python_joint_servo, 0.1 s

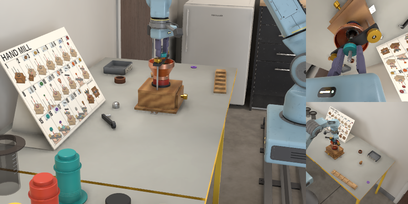R joints 23 30 35 96 -38 71 21, 566 12 952, 0 0 -100, 39 92 0, 31. Torso joints 427. Base. Camera 230 1432 1312, 23 -91 -35, -97 -25 2
arm.servo_j([0.397, 0.518, 0.605, 1.682, -0.669, 1.234, 0.371])
arm.gripper.move(0.031)
torso.move(0.427)
base.move(0.000, 0.000, 0.000)

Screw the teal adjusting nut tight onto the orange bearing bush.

arm.servo_j([0.323, 0.511, 0.487, 1.658, -0.601, 1.224, 0.762])
arm.gripper.move(0.024)
